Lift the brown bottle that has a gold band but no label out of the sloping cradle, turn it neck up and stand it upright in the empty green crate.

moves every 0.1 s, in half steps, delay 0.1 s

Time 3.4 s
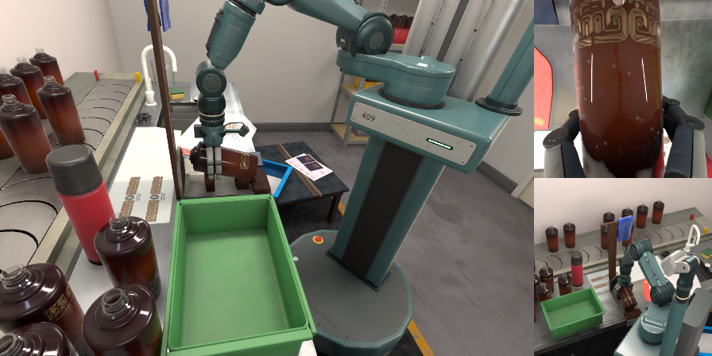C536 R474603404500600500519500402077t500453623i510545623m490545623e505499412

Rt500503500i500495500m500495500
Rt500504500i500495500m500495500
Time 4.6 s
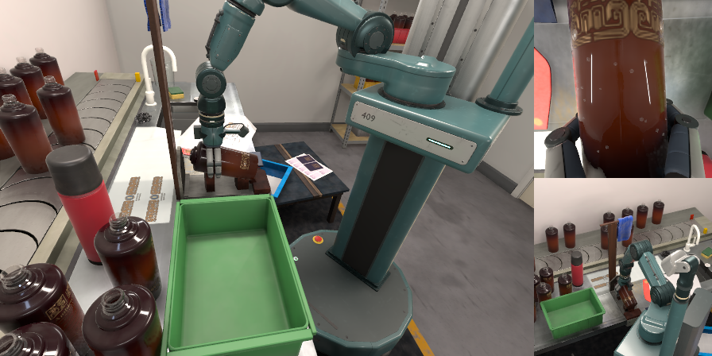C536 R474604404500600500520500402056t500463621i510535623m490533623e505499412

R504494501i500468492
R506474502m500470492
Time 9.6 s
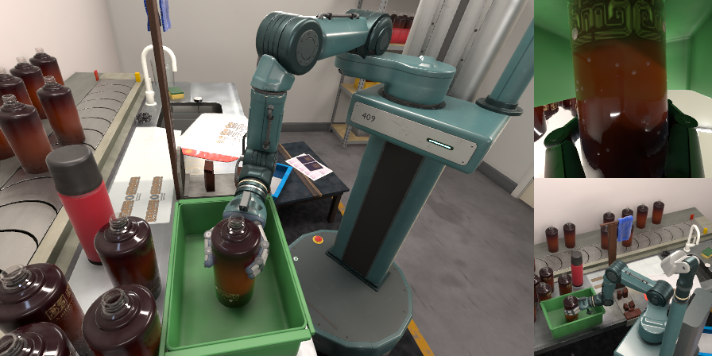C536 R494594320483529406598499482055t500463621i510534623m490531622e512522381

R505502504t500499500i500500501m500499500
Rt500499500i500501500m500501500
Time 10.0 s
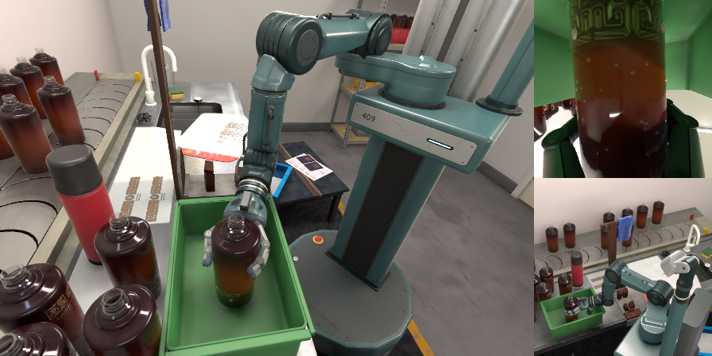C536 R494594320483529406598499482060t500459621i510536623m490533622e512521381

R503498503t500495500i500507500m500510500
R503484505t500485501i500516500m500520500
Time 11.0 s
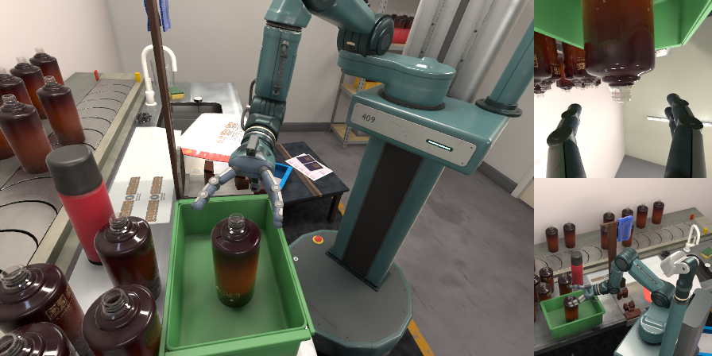C536 R496569328483530406598499482106t500438623i510562623m490562623e518498390

R515464570
R513476563
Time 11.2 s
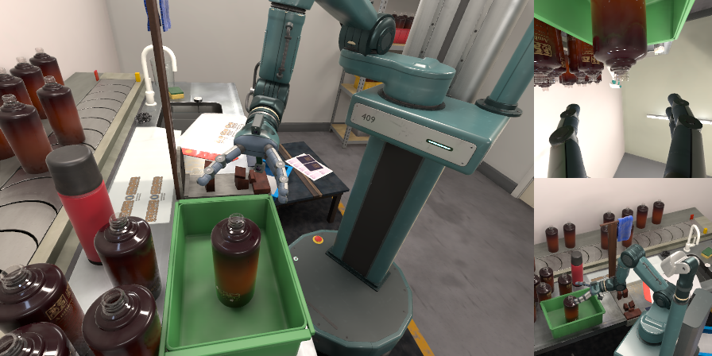C536 R497564336483530406598499482106t500436622i510563623m490562623e519492397

R511486550
R506494527
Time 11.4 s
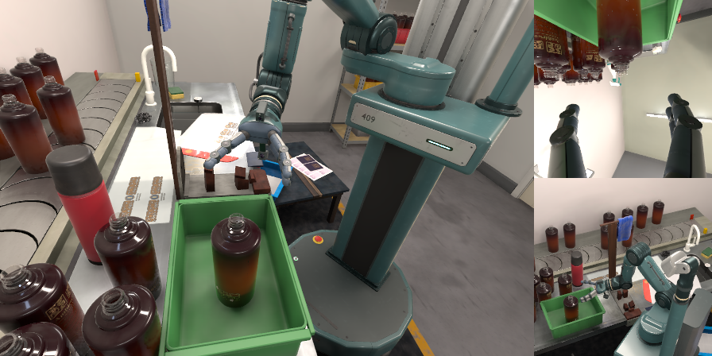C536 R499561343483529406598499482106t500436622i510563623m490562623e521489403

hold
R500500500
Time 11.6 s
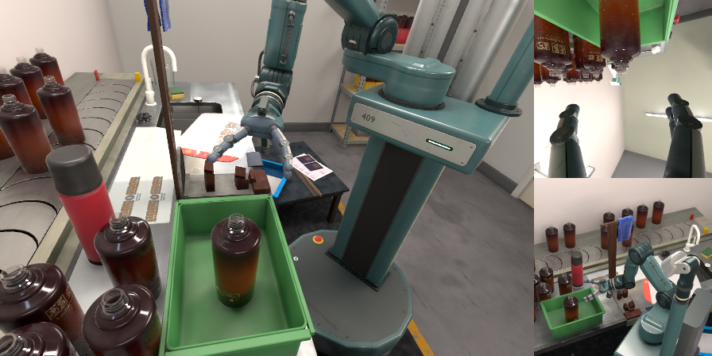C536 R499561345483529406598499482106t500436622i510563623m490562623e521488405

hold
hold
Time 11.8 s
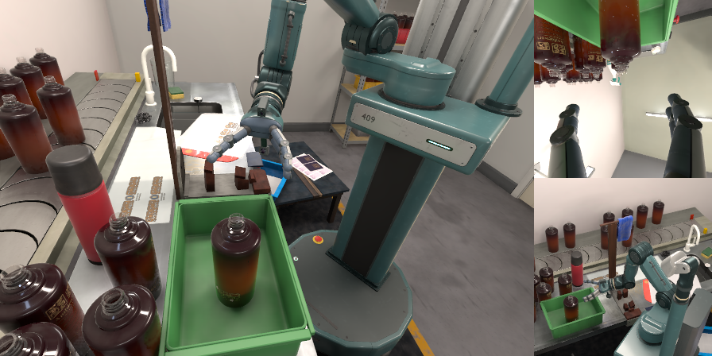C536 R499561345483529406598499482106t500436622i510563623m490562623e521488406

R503498499
hold
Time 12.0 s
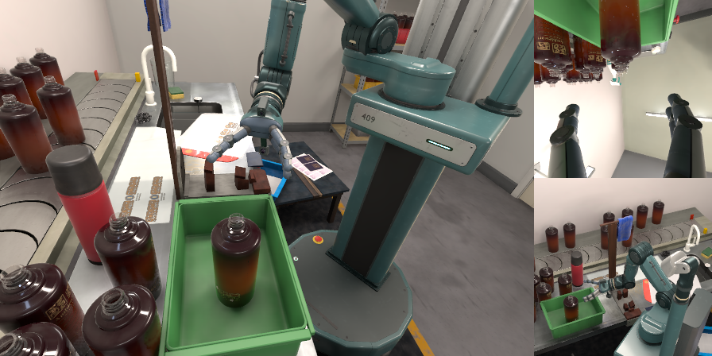C536 R499561345483529406598499482106t500436622i510563623m490562623e521488406

hold
hold
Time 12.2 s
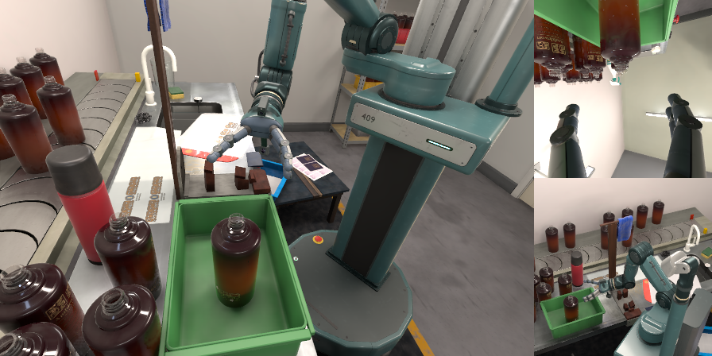C536 R499561345483529406598499482106t500436622i510563623m490562623e521488406

hold
hold
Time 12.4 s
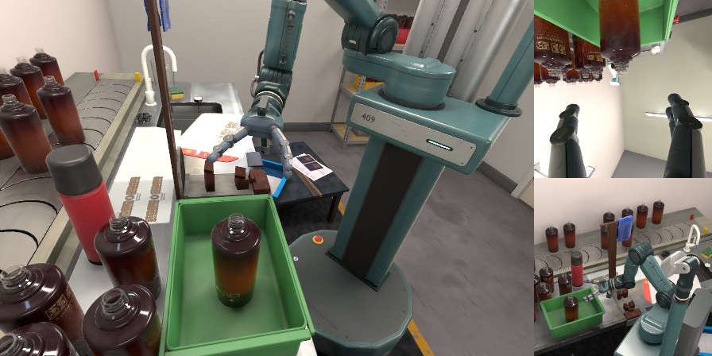C536 R499561345483529406598499482106t500436622i510563623m490562623e521488406

hold
hold
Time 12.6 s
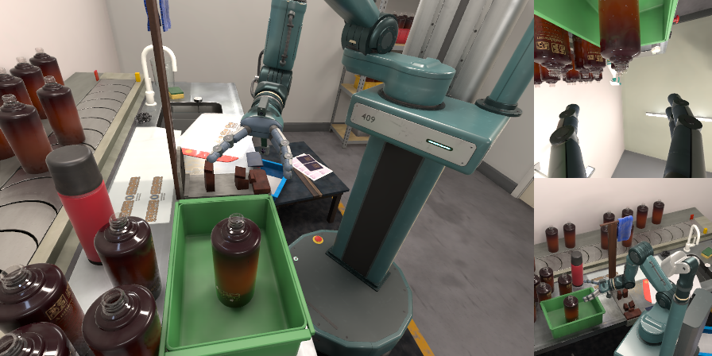C536 R499561345483529406598499482106t500436622i510563623m490562623e521488406

hold
hold
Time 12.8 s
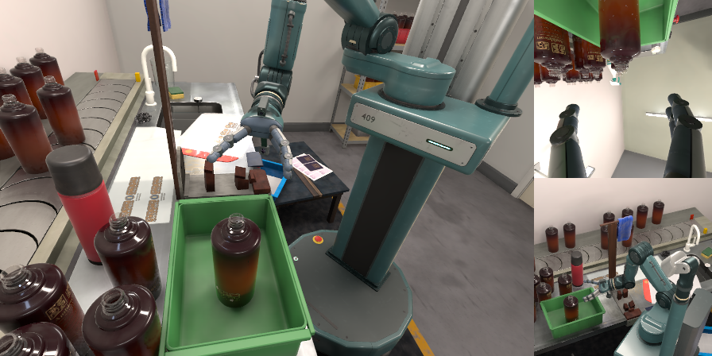C536 R499561345483529406598499482106t500436622i510563623m490562623e521488406

hold
hold
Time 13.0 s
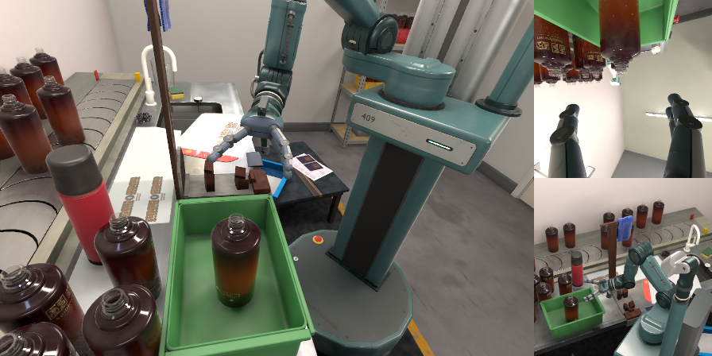C536 R499561345483529406598499482106t500436622i510563623m490562623e521488406

done
